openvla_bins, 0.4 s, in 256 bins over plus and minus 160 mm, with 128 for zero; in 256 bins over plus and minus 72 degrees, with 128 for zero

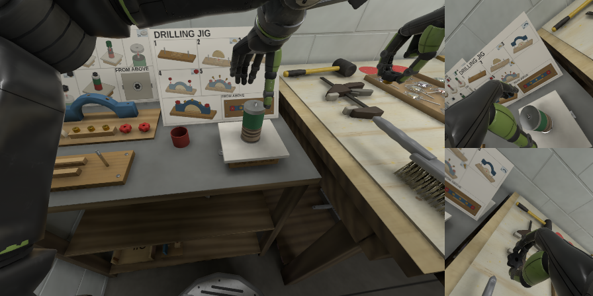R 392 -171 386, 0 72 69, -10 -69 72, 27, tips 14 25 124, 24 67 126, 6 66 125, -10 43 56, -22 42 51. L 79 -133 388, 0 71 71, 23 69 -69, 96, tips 15 12 123, 21 -106 124, 4 -106 125, -13 -107 122, -28 -104 102. Base. Head 7 45. Camera 320, 0 -71 -70

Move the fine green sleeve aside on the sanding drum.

128 128 128 128 128 128 32 128 128 128 128 128 128 128 128 128 128 128 128 128 128 128 129 128 128 128 127 127 255 128 128 128 128 128 128 128 128 128 128 128 128 128 128 128 128 128 128 128 128
